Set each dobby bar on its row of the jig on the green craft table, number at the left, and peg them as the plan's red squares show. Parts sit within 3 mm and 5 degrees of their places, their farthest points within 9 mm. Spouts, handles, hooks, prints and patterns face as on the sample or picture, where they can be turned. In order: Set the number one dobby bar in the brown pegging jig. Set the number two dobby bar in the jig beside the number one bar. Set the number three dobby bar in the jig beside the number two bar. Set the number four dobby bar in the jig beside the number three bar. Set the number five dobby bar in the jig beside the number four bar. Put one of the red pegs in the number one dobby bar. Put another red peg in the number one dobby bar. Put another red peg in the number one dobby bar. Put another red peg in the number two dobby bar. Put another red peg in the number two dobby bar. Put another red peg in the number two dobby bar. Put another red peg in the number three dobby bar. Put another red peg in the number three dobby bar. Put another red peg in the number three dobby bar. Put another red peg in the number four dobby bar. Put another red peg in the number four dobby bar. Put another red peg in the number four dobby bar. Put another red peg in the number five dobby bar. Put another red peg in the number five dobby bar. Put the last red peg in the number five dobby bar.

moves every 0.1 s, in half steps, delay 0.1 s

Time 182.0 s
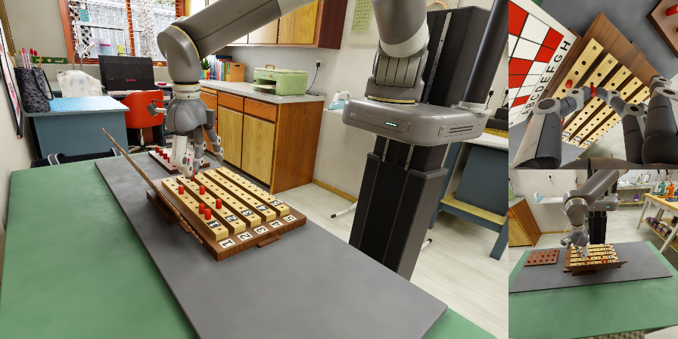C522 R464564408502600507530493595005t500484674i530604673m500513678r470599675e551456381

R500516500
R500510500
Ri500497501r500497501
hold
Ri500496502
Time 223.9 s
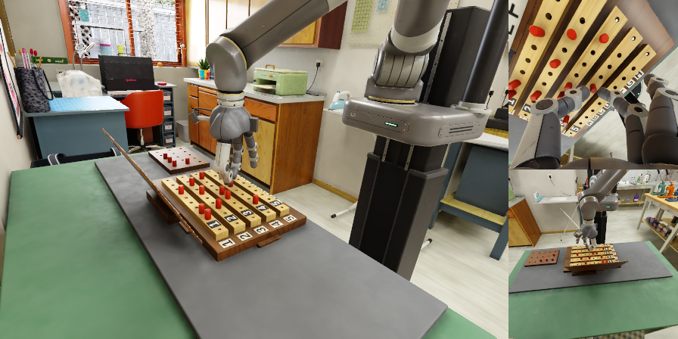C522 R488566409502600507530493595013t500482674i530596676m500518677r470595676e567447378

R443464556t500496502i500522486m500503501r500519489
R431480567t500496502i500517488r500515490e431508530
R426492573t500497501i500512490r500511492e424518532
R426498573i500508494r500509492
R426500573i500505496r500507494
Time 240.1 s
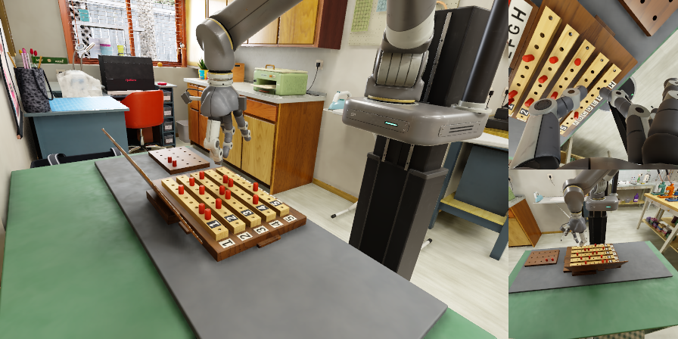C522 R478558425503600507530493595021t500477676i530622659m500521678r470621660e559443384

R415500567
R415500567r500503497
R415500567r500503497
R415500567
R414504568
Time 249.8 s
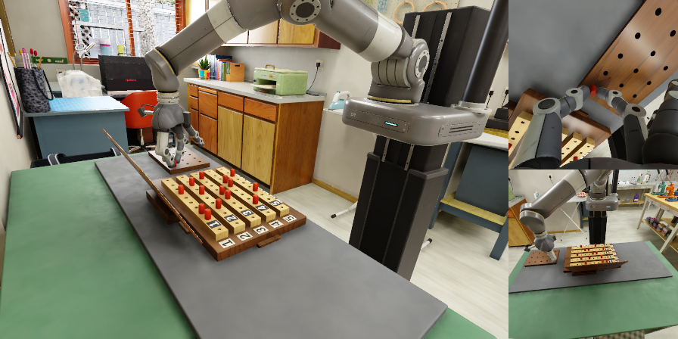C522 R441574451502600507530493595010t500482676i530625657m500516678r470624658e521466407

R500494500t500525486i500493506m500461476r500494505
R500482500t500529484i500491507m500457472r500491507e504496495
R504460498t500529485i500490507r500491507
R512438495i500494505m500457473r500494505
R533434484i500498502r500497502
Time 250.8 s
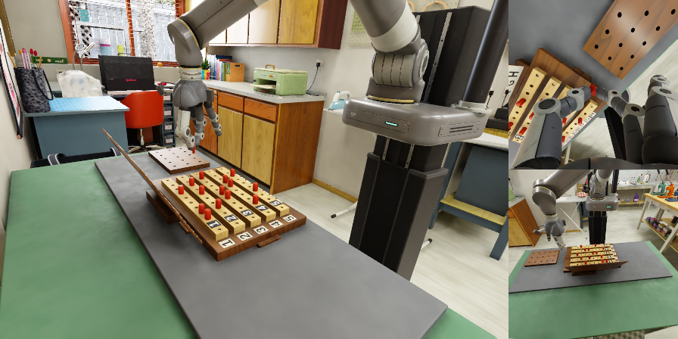C522 R461557442501600507530493595006t500485674i530606672m500514677r470607671e538448397

R589504458
R584510462r500496502
R567518468
R544524480t500523489i500501499m500463479r500494503
R523526488t500518492m500469484r500495502
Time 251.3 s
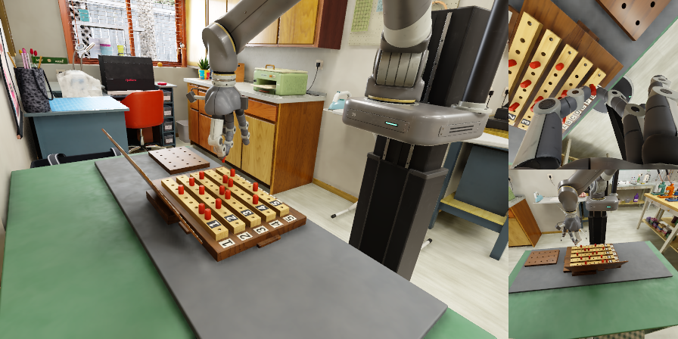C522 R482560432501600507530493595006t500485674i530606672m500514677r470601674e556441388

R510522495t500513495i500500499m500477489r500494503
R503514500t500512496i500503498m500479491
Rt500512495r500496501
Rt500513495i500506496r500499500
hold
R500500500
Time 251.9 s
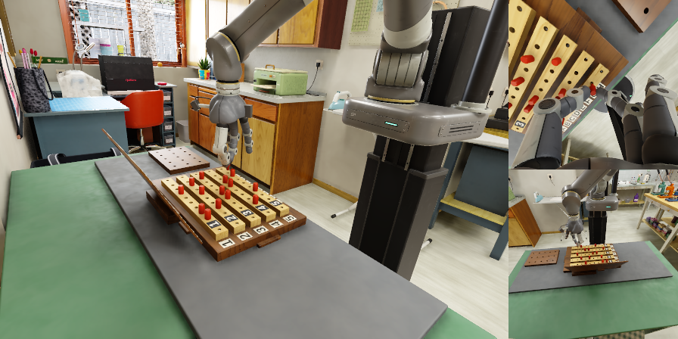C522 R484564431502600507530493595007t500483675i530602674m500514678r470594677e557443386

R500502500
R500506500
R500510500
R500514500
R501520498
R501524498
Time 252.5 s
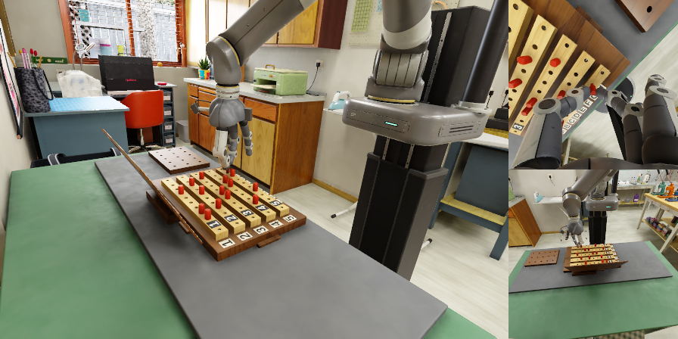C522 R484566431502600507530493595007t500483675i530602674m500514678r470594677e556444386

R500526500t500514494m500477489
R500530500t500517492m500472486
R501530498t500520491m500468483
R501524498t500522489m500464479
R501524498t500525488m500460477
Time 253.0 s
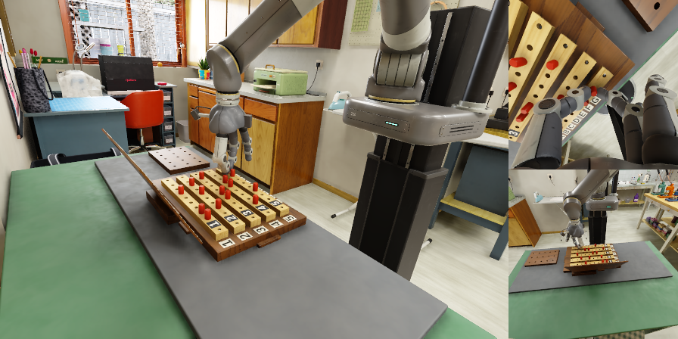C522 R484570431501600507530493595006t500485674i530602674m500514677r470594677e554446385

Rt500527486m500456473
hold
hold
R502512501t500514494i500503498m500476489
R500504500t500500501i500501500m500499500
R500500500t500499500m500501500
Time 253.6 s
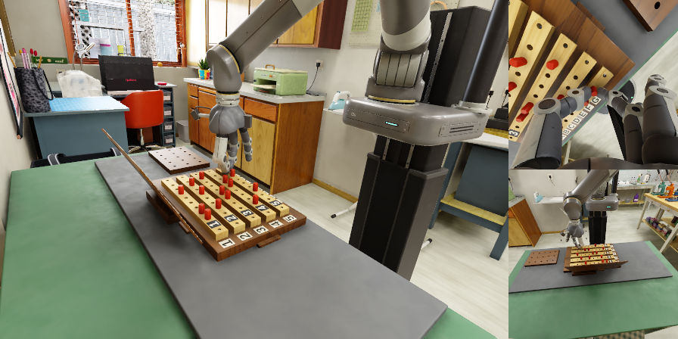C522 R484570431502600507530493595006t500485674i530602674m500515677r470594677e554446385

R500500500t500497500m500502500
R500498500t500497499m500502499
R500494500t500491500i500506496m500508500r500509496
R500482500t500481501i500514491m500519500r500519490
R503466500t500482502i500517488m500516501r500523486
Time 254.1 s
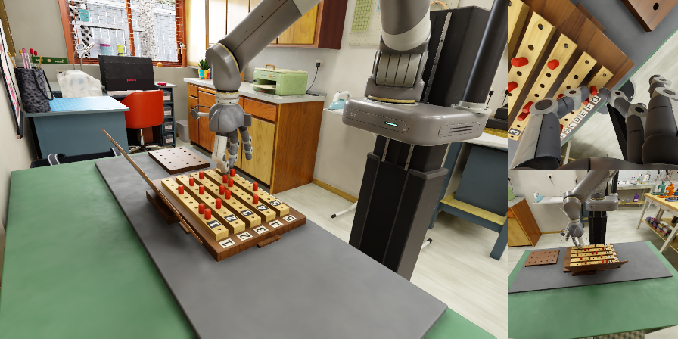C522 R484569431502600507530493595019t500479674i530605672m500522677r470599675e554446385

R503440500i500512491r500519487
R503418503i500509492r500511491
R511402509i500506495r500507494e542450518
R521400518t500498500r500504497e548448521
R536416529i500503498r500503497
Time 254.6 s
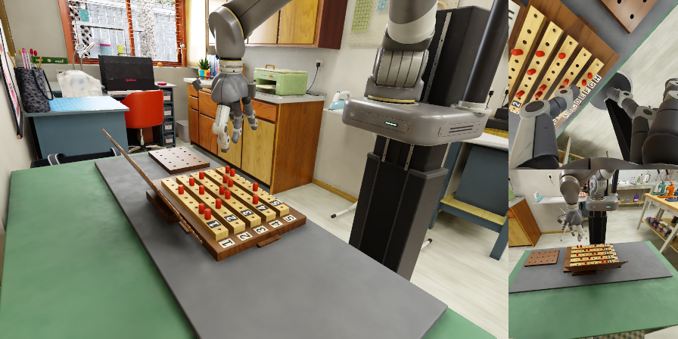C522 R486548432501600507530493595048t500464676i530623658m500535678r470620661e563435389

R549438538r500504496
R545466534
R530488523
R514498512
R505500504
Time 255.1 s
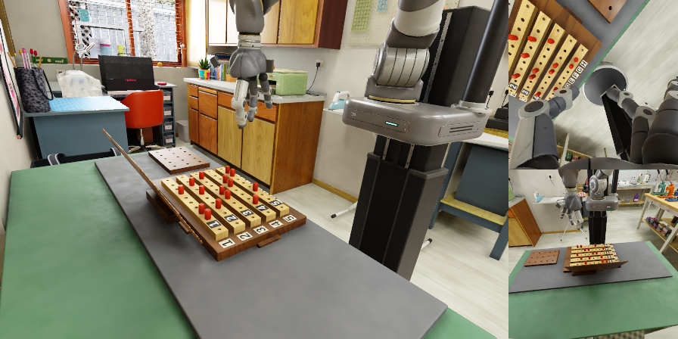C522 R496536440502600507530493595049t500462676i530624657m500535678r470624657e574424395

hold
hold
hold
hold
hold
hold
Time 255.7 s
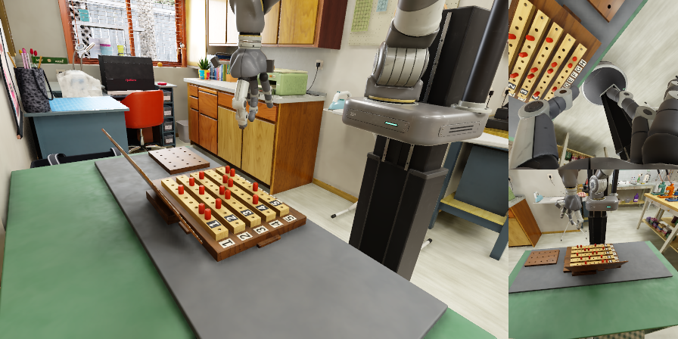C522 R496536440502600507530493595049t500462676i530624657m500535678r470625657e574424395

hold
hold
hold
hold
hold
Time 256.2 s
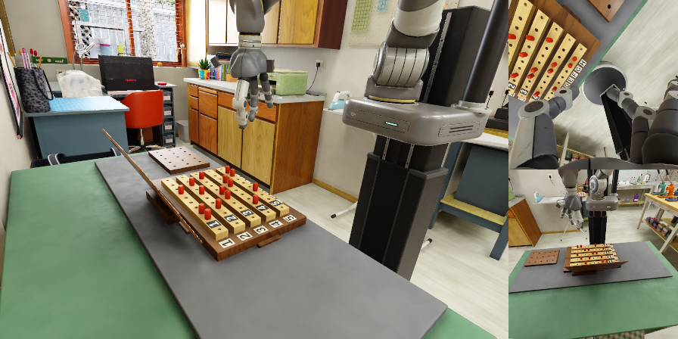C522 R496536440502600507530493595049t500462676i530624657m500535678r470625657e574424395

done
